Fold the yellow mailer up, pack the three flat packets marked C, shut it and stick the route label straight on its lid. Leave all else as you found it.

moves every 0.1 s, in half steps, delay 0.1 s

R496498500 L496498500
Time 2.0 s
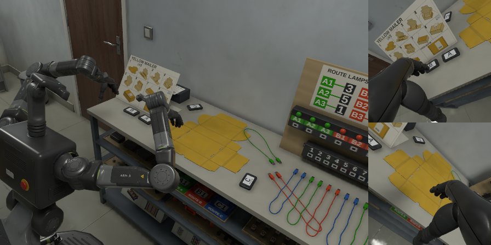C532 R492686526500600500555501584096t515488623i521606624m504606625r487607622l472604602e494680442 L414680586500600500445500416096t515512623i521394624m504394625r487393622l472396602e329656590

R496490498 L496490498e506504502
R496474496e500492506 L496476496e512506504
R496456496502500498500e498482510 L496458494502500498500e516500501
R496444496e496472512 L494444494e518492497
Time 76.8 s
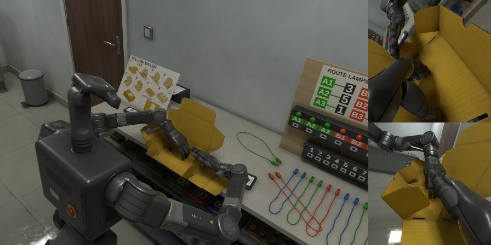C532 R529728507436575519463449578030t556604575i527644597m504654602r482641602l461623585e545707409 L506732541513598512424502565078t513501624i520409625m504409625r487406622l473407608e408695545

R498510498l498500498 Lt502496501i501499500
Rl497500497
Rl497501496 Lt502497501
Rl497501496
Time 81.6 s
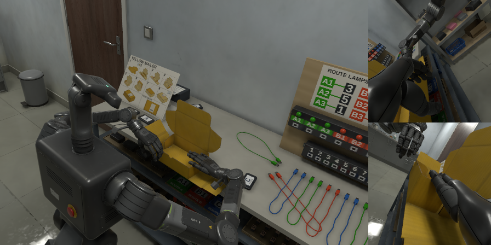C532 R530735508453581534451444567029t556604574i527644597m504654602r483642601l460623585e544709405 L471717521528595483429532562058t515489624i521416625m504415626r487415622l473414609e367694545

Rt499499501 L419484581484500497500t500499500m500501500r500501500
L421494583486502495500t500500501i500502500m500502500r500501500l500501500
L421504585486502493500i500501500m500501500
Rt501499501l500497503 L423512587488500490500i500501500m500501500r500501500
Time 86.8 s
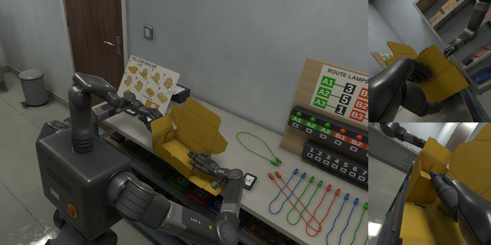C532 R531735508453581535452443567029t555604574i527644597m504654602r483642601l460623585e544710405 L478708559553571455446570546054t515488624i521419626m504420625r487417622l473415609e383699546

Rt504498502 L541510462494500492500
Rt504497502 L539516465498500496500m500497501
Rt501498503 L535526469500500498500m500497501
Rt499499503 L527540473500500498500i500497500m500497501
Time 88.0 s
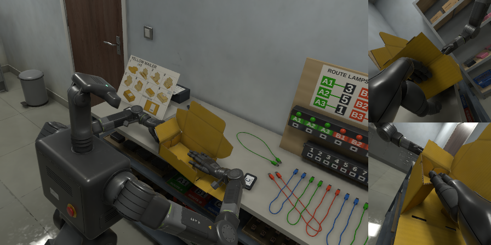C532 R531734508453581536452443566030t555603575i527644597m504654602r483642601l460623585e543709404 L488719550555569453447572545056t515489624i521418625m504417626r487416622l473415609e389707542

hold
Rt498500501l500498502 L506510494502500502500
Rt499499501l499500500 L502520496498500498500
Rl500501499 L498526498498502496500i500494500m500496500e502508496
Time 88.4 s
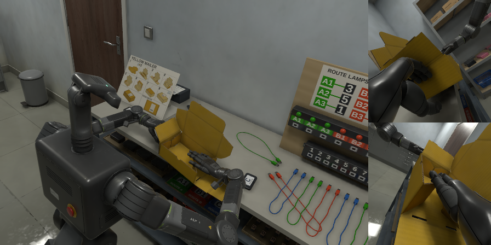C532 R530734508453581535452443567029t554604575i527644597m504654602r483642601l461622587e543709405 L487720550556568453448573544057t515489624i521418625m504417626r487416622l473415609e389708541

Rt500499502 L496524500498502498500
Rt499500502 L494516506502500502500
Rl499499501 L490510508504500504500
Rt502499501 L484504513510502510500
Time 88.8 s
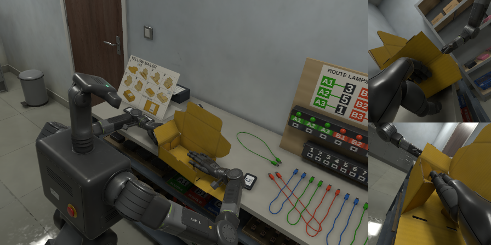C532 R530735508454581535451444567029t553605575i527644597m504654602r483642601l461623585e544710405 L486724551557567452449574543059t515489624i521415625m504415626r487416622l473415609e389708541

Rt501498501 L481500517515502515500i500498500m500499500
L479494521517502517500i500502500
Rt504498501 L477494521517502519500i500504500
Rr500499500l499499501 L473492525517502519500i500504500m500500499
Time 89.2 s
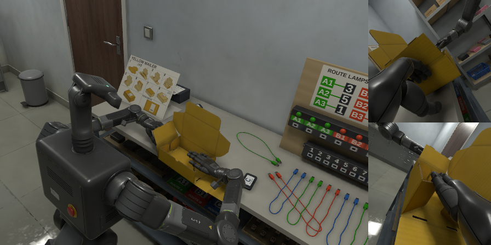C532 R530735509454582535451444567029t551605574i527644597m504654602r483642601l461623585e544710405 L482725555549576458443565550060t515489624i521414625m504415626r487416622l473415609e388705543

Rr500503496 L469492527515500517500
L463492533515500513500m500501500
Rt502498501 L457494536512500512500m500501500
Rt503498501 L453492538508500510500m500502500e482470513
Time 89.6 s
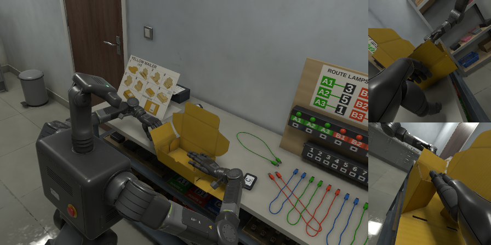C532 R530735509454582535451444567029t555604574i527644597m504654602r483642602l460623585e544709405 L475724562540585466436552557058t515489624i521417625m504416625r487416622l473415609e385699546

Rt503498501l499500500 L452488542506500510500m500501500
L450484544506500506500
L450484542504500504500
Rt502498501l499499501 L465488527
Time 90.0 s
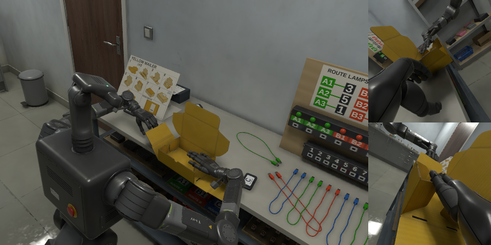C532 R530735509454582535451444567029t555604574i527644597m504654602r483642601l460623584e544709405 L463722572535589470433546559057t515489624i521417625m504417625r487416622l473415609e381693548

L486492511
L498496500
Rt505497501 L502498498
Rt506497502l499499501
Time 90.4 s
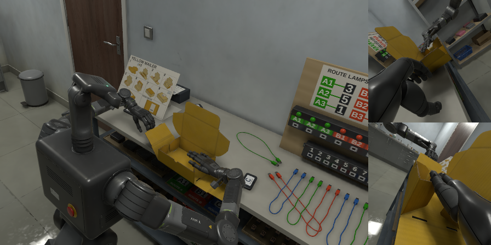C532 R530735509454582534451444567030t555604574i527644597m504654602r483642601l460623585e544709405 L461721574535589470433546559057t515489624i521417625m504417625r487416622l473415609e381692548

hold
hold
Rt499499502l500499501
L500496496
Rt499499502
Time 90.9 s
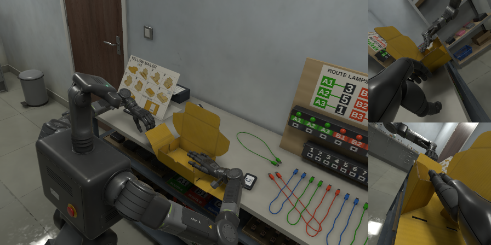C532 R530735509454582534451444567030t557604574i527644597m504654602r483642601l459623585e544709405 L461721574535589470433546559057t515489624i521417625m504417625r487416622l473415609e381692548

Rt501498502l500499502 L498498496
hold
Rl500499502 L500498498
Rt503498502l500499501
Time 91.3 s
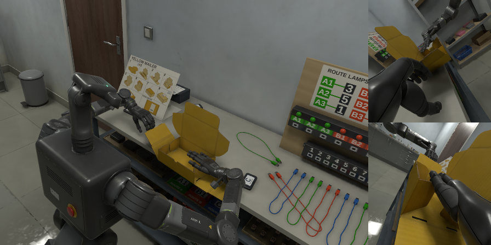C532 R530734509454582535451444567030t555603574i527644597m504654602r483642601l460623585e544709405 L461721573535589470433546559057t515489624i521417625m504417625r487416622l473415609e380692548

Rr500499500
Rt501498502r499503496
Rt498499502
L504488498504500502500
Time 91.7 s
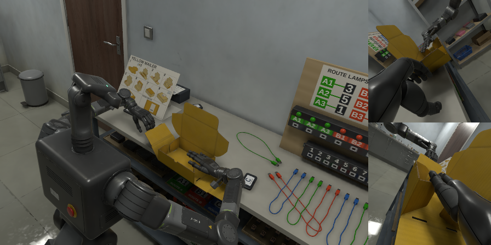C532 R530734509454582535451444567030t554603575i527644597m504654602r483641602l461622587e544709405 L461721573535589470433546559057t515489624i521417625m504417625r487416622l473415609e380692548

Rt501499501 L516450493516500503500
R502512498r500503496 L530416487528500505500
Rt501499501l498500499 L545408476530500505500
Rt502499501l498500498 L559426466526500507500e519462513
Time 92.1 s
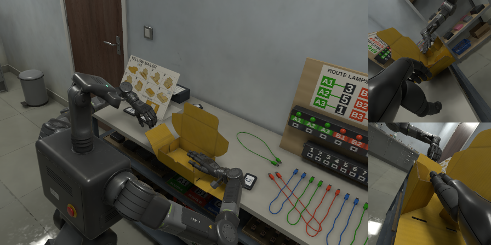C532 R530734509454582535451444566030t554603575i527644597m504654602r483642601l461622587e544709405 L466708572532593484432534565057t515489624i521417625m504417625r487416622l473415609e380687550

Rl498500498 L572454457516500507500e536472511
Rt501500501l498501498 L578474455510498508500
Rt500500501l498501497 L571486465506498506500
Rt498500501l498501496 L557490482
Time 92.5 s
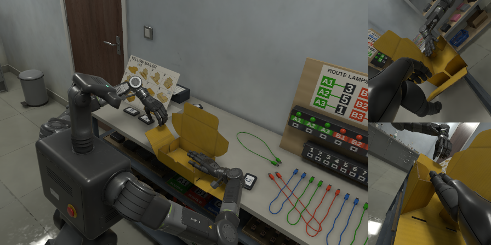C532 R530734509454582535450444566030t555604575i527644597m504654602r483642601l461622587e544709405 L479702565527596493430525567057t515489624i521417625m504417625r487416622l473415609e386683551

Rt496500501l498502496 L540494502
Rt497500501l498502494 L531498513
Rl499499499 L525500517
Rl500499500 L523498515
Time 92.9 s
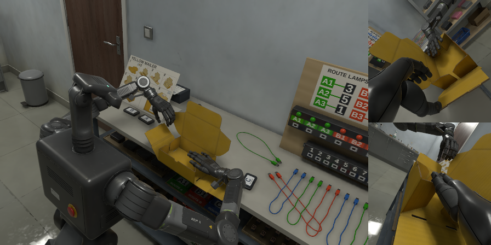C532 R531735509454582535451444567028t550605574i527644597m504654602r483642601l459625580e544709405 L488701565526596493430524567057t515489624i521417625m504417625r487416622l473415609e395681552

L512496510
Rl501500501 L500498498
Rl501500502 L473500483l499499500
Rl501499503 L449500476
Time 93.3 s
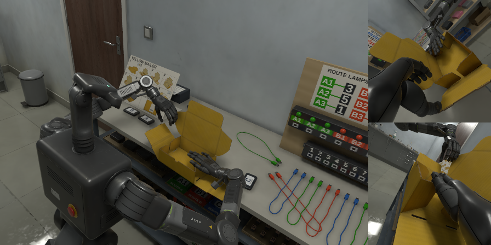C532 R531735509454582535451444567028t550605574i527644597m504654602r483642601l459625581e544709405 L489701566527596494430524567057t515489624i521417625m504417625r487416622l473415609e397681552

L429504487498500496500
Rl500498503 L424508507494502494500e428510497
Rl500498503 L419518529490502492500
L421528541486502491500t500499500r500501500l500501500
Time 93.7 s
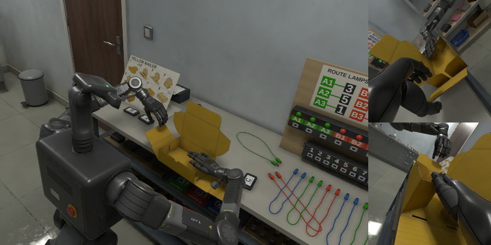C532 R530735509454582535451444567028t550605574i527644597m504654602r483642601l460624583e544710405 L474703567530595491431528567057t515489624i521417625m504417625r487416622l472414609e383684551

L439548536480502489500
Rl500499501 L463566521476502491500
Rt501500500 L484586507470502493500t500495500i500503500m500501500
R500508498 L498586496468502493500t500499500i500501500
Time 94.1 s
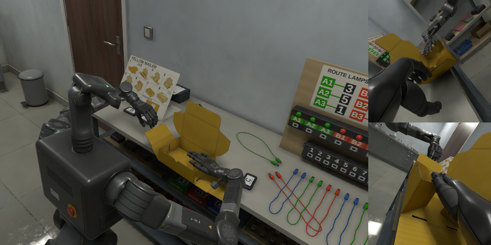C532 R530735509454582535451444567028t550605575i527644597m504654602r483642601l460623584e544710405 L465713572536591477434542563056t515488624i521417625m504417625r487417622l473415609e379689549

Rl499500501 L504556494478502495500t500501500
Rt501499501l499500501
Rl499498502
Rl499497503
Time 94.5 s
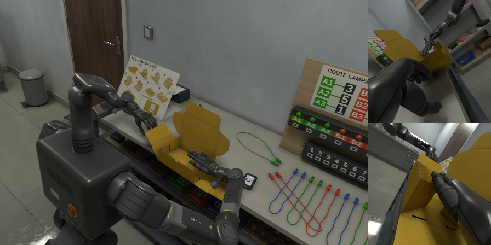C532 R531735509454582535451444566028t551605574i527644597m504654602r483642601l460625583e544710405 L465723570539585465436552557055t515488624i521418625m504418625r487417622l473415609e383696547

Rl499497503 L500498498
Rt500499501l500497503
L504494496
Rl500499502 L515480485498500498500
L527466475e498492502
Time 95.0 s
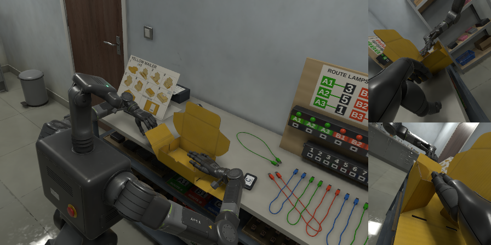C532 R531735509454582535451444567028t550605574i527644597m504654602r483642601l460621586e544710405 L466722570538586465436552557055t515488624i521418625m504418625r487417622l473415609e383695547

L533458467496500496500e498492502
Rt502499501 L533456467496500494500
Rt501499501 L533460467496500494500
Rl499499501 L533462469494500494500
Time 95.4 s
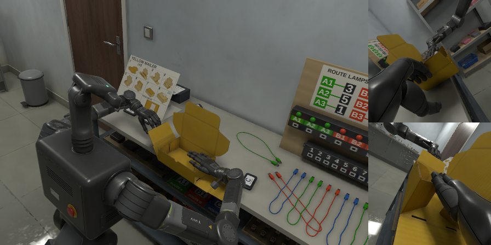C532 R531735509454582535451444566029t551605574i527644597m504654602r483642601l460623586e544709405 L472714564541583463438555556055t515488624i521418625m504418625r487417622l473415609e384694548

L533470469492500490500
Rt501499501 L533478469490498488500
Rt503499501 L533486469487500486500
Rt502499501 L529490473487500486500
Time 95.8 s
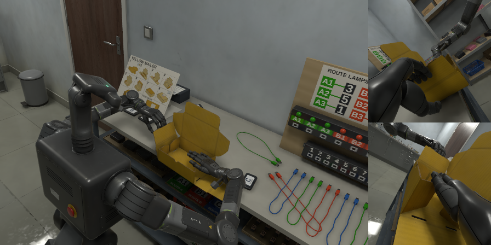C532 R531735509454582535451444567029t551605574i527644597m504654602r483642601l460623585e544709405 L479709558546578459441562552055t515488624i521418625m504418625r487417622l473415609e386697547

Rt502499501 L519496481492500490500
R498510496t500500501 Lm500500501
R498512496
R498512496t499500501
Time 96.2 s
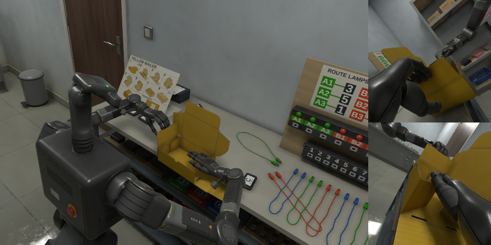C532 R530735509454582535451444567028t552605574i527644597m504654602r483642601l460623585e544710405 L483708555550573455445568549055t515488624i521418625m504418626r487417622l473415609e387699546

Rt498500501
Rt499499501
Rt501499501l499499501 Lm500500499
hold
hold
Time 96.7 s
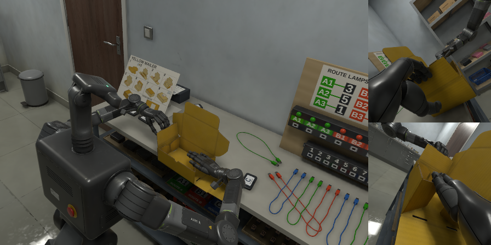C532 R530735509454582535451444567028t550606574i527644597m504654602r483642601l460623585e543710405 L483708555550573455445568549055t515488624i521418625m504419625r487417622l473415609e387699546

hold
R498508496494500504500r500499500
R496506494492500506500r500503496l499498501
R496504494490500508500
R498502494492500508500
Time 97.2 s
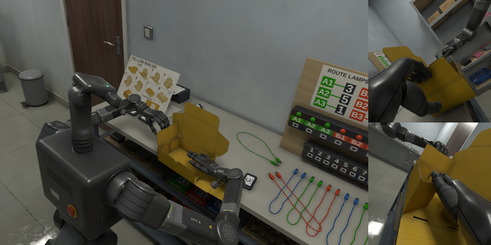C532 R530735508452582532452445568028t551605574i527644597m504654602r483641602l460622585e544709405 L483708555550573455445568549055t515488624i521418625m504419625r487417622l473415609e387699546

R498502496494500506500t500499501l499498502 Lm500499501
Rl499499502
hold
Rl499498502
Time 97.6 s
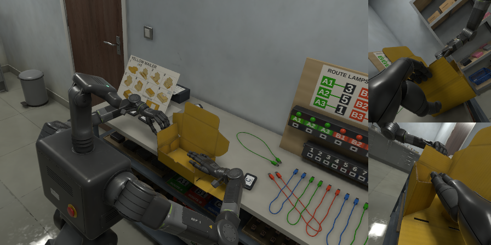C532 R530734507451581531453445569029t551604575i527644597m504654602r483642601l460622585e544709405 L483708555550573455445568549055t515488624i521418625m504418626r487417622l473415609e387699546

Rl499499501
Rl500499501
R500510500500500498500l500499502
R502512502502500496500l500499502 Lm500499499
R502514502504500496500t500501500l499500501
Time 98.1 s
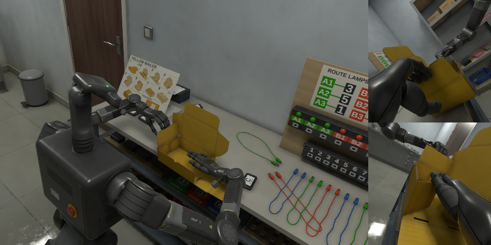C532 R530734508452582532452445568029t551604575i527644597m504654602r483642601l460622586e544709405 L483708555550573455445568549055t515488624i521418625m504418626r487417622l473415609e387699546

R502514502504500498500
Rt499500500l499498502
Rl500497504 L500498500
Rt500499500l500496505
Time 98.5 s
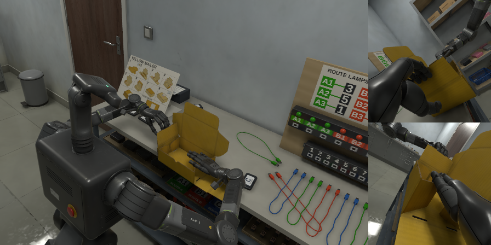C532 R530735508454581535450443566028t550606574i527644597m504654602r483642601l460623586e543710405 L483708555550573455445568549055t515488624i521418625m504418625r487417622l473415609e387699546

Rt500500501l499499500
Rt500500501l499500499 Lm500501500
Rt499500501 L512498490498500496500
Rt501499501l499500499 L527500475494500492500
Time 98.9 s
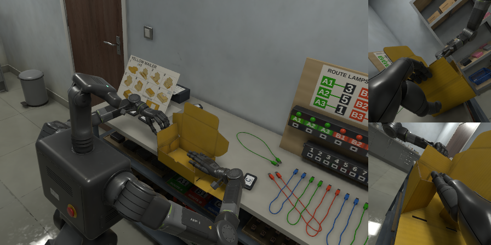C532 R530735508454582535450443566028t551606574i527644597m504654602r483642601l461622586e543710405 L483708554551573454446569548055t515488624i521418625m504418625r487417622l473415609e387700546

Rr500499500l499500499 L537502467492500490500e514516491
Rt502498501r500503496l498500498 L539504465494500492500
Rt502498501l498500498 L539508465496500494500
Rt501499501r499505494l498500498 L537518467
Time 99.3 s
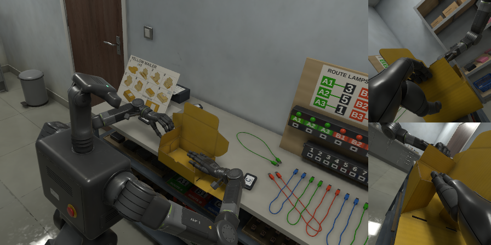C532 R530735509454582535450444566029t551605574i527644597m504654602r483641602l460622586e543710405 L491709547555568451450574545054t515488624i521419625m504419625r487417622l473415609e391703544

R500514498l498500498 L529528473498500498500
R500514498496500502500l498500497 L521538479498500498500t500501500i500497500m500499500l500499500
Rr500499500l499501496 L515542485502500502500r500499500
Rt500499501r500503496l499500497 L510542492508498508500m500499501
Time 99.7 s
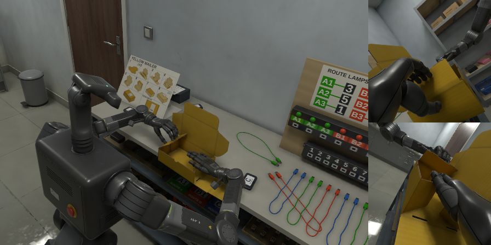C532 R530735509454582535451444567028t551606574i527644597m504654602r483641602l459623584e543710405 L495715543556567450451575544057t515489624i521417625m504416625r487417622l473414609e394707541

Rl500501497 L504528496508498510500
Rt501499502 Li500501500m500502500
Rt501499502 L498502500502500502500m500504500
Rr500499500l500500501
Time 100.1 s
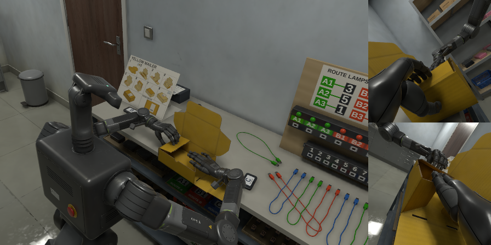C532 R531735509453582534451444567028t550606574i527644597m504654602r483642601l459624580e543710405 L496719543553570453447571547059t515489624i521416625m504414626r487416622l473414609e394707541

Rt500499502r500503496l500499502 Li500502500m500505500
Rl500499503 Li500502500
R496508496t501498502 Li500502500m500505499
Rt502498502l500499503
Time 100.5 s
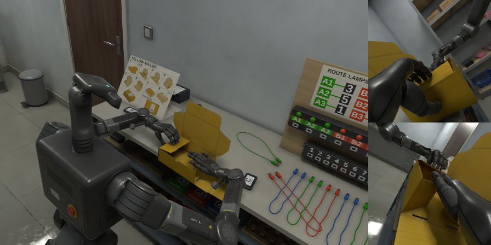C532 R531735509453582534451444567028t550606574i527644597m504654602r483642602l459625581e543710405 L496719543553571453447571547058t515489624i521417625m504416626r487416622l473414609e394707541

R494508494l500498503
Rt504498501r500499500 Lm499504499
R496510494t504498501r499503496
Rl500498503
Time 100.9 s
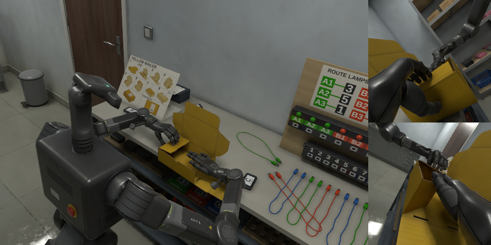C532 R530735508453582534451444567028t550606574i527644597m504654602r483640603l460623584e543710405 L496720543553571453447571547057t515489624i521417625m503417625r487416622l473414609e394707541

hold
Rl500498503
Rt503498502r500503496 Lm501503500
L502498498504500506500t500501500
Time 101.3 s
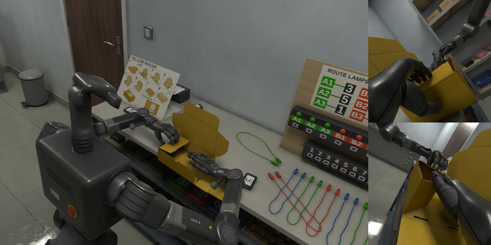C532 R530735508453582534451444567028t550606574i527644597m504654602r482642601l460622586e543710405 L496719543553571453447571547057t515489624i521417625m503417625r487416622l473414609e394707541

Rt502498502l500499502 L508496492513500516500i501500500m501502500
L512496488523500525500e505460522
Rl500499501 L513498485527500529500i500499500e509454524
R498514496t501499502l500496504 L512504488527500529500t500499500i499500500r500501500l500501500e513456522
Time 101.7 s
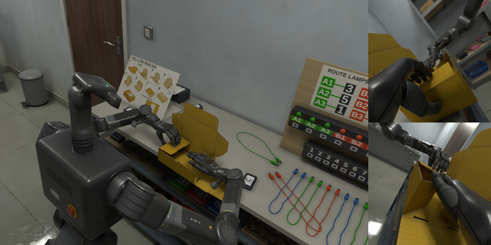C532 R530735508454582535451444567028t550605575i527644597m504654602r483642601l460623585e543710405 L498720541542583463438556555057t515490624i522417625m504419625r487416622l473414609e395701545

Rl500495505 L510510490525500529500m500500501e517460517
R498518496t500499501l499500500 L508514492525500527500r500504500l500504500
Rl499501498 L506516494523500525500t501492500i500504500m500502500r500506500l500506500
Rt499500501l499502497 L502516498521500523500
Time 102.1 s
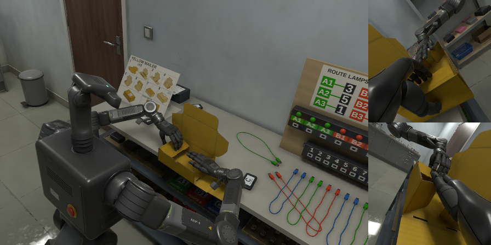C532 R530735508454582535451444566028t549605575i527644597m504654602r483642601l460622587e543710404 L498723540525595479429533563055t515488624i521418625m504418625r487420622l473419609e399694548

Rt500500501l500500498 L500512500517500519500t500492500i500504500m500503500r500504500l500503500
Rl500500498 L500512500515500515500i500504500m500504500r500503500l500502500
Rt501499501l499500498 L500512500513500514500t500495500i500505500m500504500r500503500l500503500
Rt502498501l499500498 L500510500510500512500t500495499i500505499m500504499r500504500l500504500
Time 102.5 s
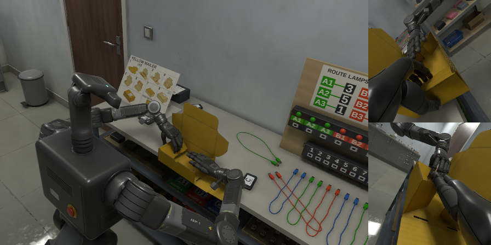C532 R530735508454582536450444566028t549606575i527644597m504654602r483642601l461622586e543710404 L498725541513599489426517565045t515483625i521422625m504422625r487425622l473423609e402690549

Rt503498501l499500498 L498510500508500510500t500494499i500505500m500504500r500504500
Rt504498501l499500497 L498508502506500508500t500494499i500504500m500503500l500503500
L496508502504500506500m500503500
Rt503498501 L496508502504500506500t500494500i500504500m500503500r500502499l500503500
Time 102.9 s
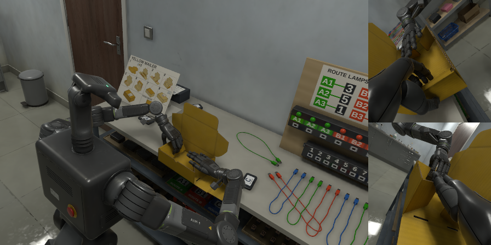C532 R530735508454582535451444567028t550606573i527644597m504654602r483642601l460622584e543710404 L497727542507600494425509566037t515479624i521427625m504426625r487428622l473427609e403688549

Rt502498502l499500498 L496508504t500494499i500504499m500503500
L496506504502502502500t500493499i500505499m500504500r500502500l499503500
Rt501498503 L494504502502500502500t500493499i500506499m500504500l499503500
Rl499500500 L494502502t500493499m500504499
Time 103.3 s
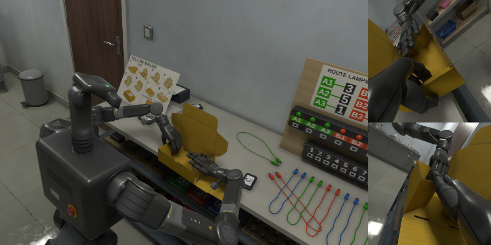C532 R530735508453582534451444567028t550606573i527644597m504654602r483642601l460623582e543710405 L496728542505600496426507567029t515474623i521430625m504429625r487430621l472430609e403688549

Rl499500501 L496502502t501492498i500506499m500504499r500502500l500502500
Rt501498503 L496502504t501492498i500507499m500505499l500502500
Rl499500502 L494502502t501492498r500502500l500502500
L494502502t501491498i499508498m500505499r500502500l500502500
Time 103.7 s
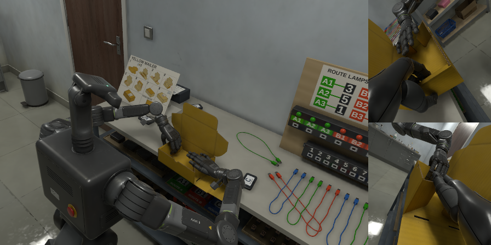C532 R530735508453582534451444567028t548606574i527644597m504654602r483642601l460623582e543710405 L496729543505600496425506566023t515470622i521432625m504432625r487432622l472432609e403688549

Rt502498503 L494504504500500502500t501490498i499509498m500506499r500503499
L494504504t501489497i500511497m500507498l500502500
Rl500499502 Lt501489497m500507498r500503499
Lt501487497i500512497
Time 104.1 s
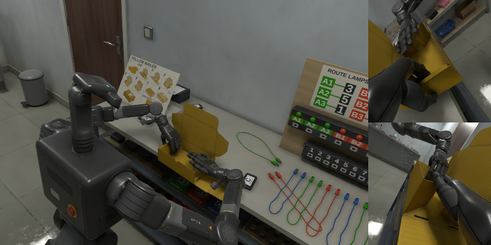C532 R530735508453582534451444567027t548606574i527644597m504654602r483642601l459624583e543710405 L495729543504600496426506566020t515468623i521433625m504433625r487433621l472434609e403688549

Lt501486496m500507498
Rl500497503 L494502504500502498500t501485496i499512497m500508498
Rl500497503 L494502504494508494500t501484495i499513497
Rl500498503 L494502506488512488500
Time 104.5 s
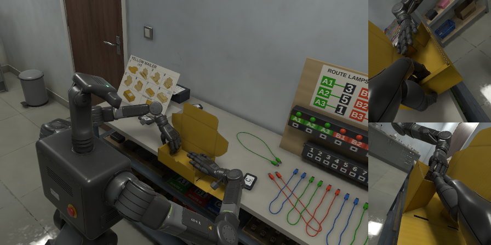C532 R530735508453582534451444567028t547606575i527644597m504654602r483642601l460622585e543710405 L495729543506600495427508568019t515467623i521433625m504433625r487434621l472435609e402689549

Rl500498503 L494502506485514487500t501483494i500515496m500509497r501503499
Rt503498502l500499502 L494500504485514487500t501480493i500518494m501511496l500503500
L494500504485516487500t501480493i499520494m501512496
Rl500498502 L496500504488514488500t500479492i499521493
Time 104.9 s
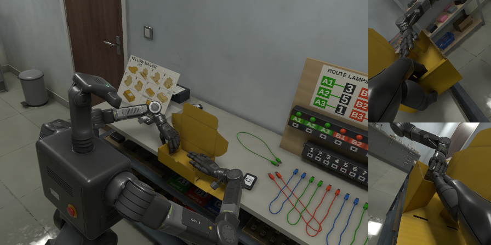C532 R530735508454582535451444566028t548606575i527644597m504654602r483642601l460624585e543710404 L495729544514598484436522573016t517465622i521434625m504435625r488436620l472437609e403692547

Rl500496504
Rt503498501 L500498498t499479492i500520493m500510497r500501500l500501500
Rl499499500 L500496496500500498500t499479492m500508497l500502500
Rl499500499 Lt500478491i499515494l500502500
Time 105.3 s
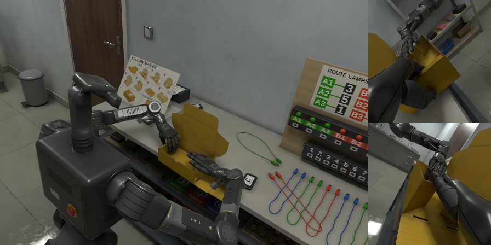C532 R530735508454582535451444567028t549605575i527644597m504654602r483642601l461621587e543710404 L494729544516597480439525575004t516461622i521441624m504443623r488437620l472438609e403693547

Rt501499501l499500500 L502496496t501477490i499517493m500505498r500501500l500503500
Rl500499502 Lt501476489i499518493m500506498
Rt502499502r500499500 Lt501475488i499520492m500508497r500502500l500502500
Rr500503496l500500501 Lt501474487i498520491
